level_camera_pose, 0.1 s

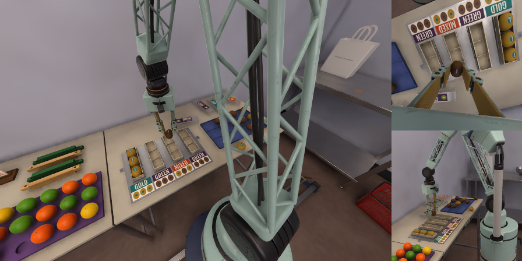R -149 516 496, 2 100 1, -100 2 -6, 41. Base. Head -30 46. Camera 1493, 0 72 69, 100 0 0
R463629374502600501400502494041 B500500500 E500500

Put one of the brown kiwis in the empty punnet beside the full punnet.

R453629371500600500402500478038
